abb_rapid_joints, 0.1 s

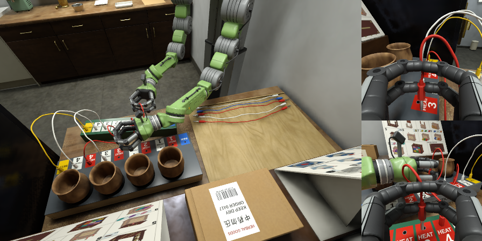R joints -31 2 36 64 46 -21 55, 644 203 1023, 73 68 -6, 68 -73 1, 0, tips 18 -4 128, 18 4 129, -18 11 128, -18 -11 128. L joints 17 15 28 57 76 -38 35, 795 286 1022, 97 -22 -9, -22 -97 -1, 0, tips 18 5 129, 18 -5 130, -18 -11 128, -18 11 128. Torso joints 708. Base. Camera 812 746 1544, -38 -54 -75, -79 61 -4
T_ROB_R: MoveAbsJ [-31.2,1.6,36.0,63.6,46.0,-21.4,55.1], vmax, fine, tool0;
T_ROB_R: g_MoveTo 0.0;
T_ROB_R: Set_thumb [18.0,-4.4,128.4];
T_ROB_R: Set_index [18.4,4.5,129.2];
T_ROB_R: Set_middle [-18.4,10.8,128.1];
T_ROB_R: Set_ring [-18.4,-10.7,127.6];
T_ROB_L: MoveAbsJ [17.0,14.7,27.7,56.9,75.6,-38.1,34.6], vmax, fine, tool0;
T_ROB_L: g_MoveTo 0.0;
T_ROB_L: Set_thumb [17.8,5.1,129.0];
T_ROB_L: Set_index [18.4,-4.7,129.8];
T_ROB_L: Set_middle [-18.4,-10.9,127.9];
T_ROB_L: Set_ring [-18.4,10.6,127.7];
Set_torso [707.9];
Set_base [0.0,0.0,0.0];

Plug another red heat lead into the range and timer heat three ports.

T_ROB_R: MoveAbsJ [-31.5,4.9,32.1,63.1,49.8,-19.1,49.9], vmax, fine, tool0;
T_ROB_R: Set_thumb [18.7,17.2,109.3];
T_ROB_R: Set_index [18.4,-27.7,97.0];
T_ROB_R: Set_middle [-18.4,-21.6,99.8];
T_ROB_R: Set_ring [-18.4,21.4,100.3];
T_ROB_L: MoveAbsJ [15.5,19.3,23.7,54.3,79.0,-35.2,29.3], vmax, fine, tool0;
T_ROB_L: Set_thumb [18.7,-16.8,110.0];
T_ROB_L: Set_index [18.4,28.4,96.4];
T_ROB_L: Set_middle [-18.4,21.2,100.3];
T_ROB_L: Set_ring [-18.4,-21.2,100.2];
Set_base [-0.1,0.0,0.0];
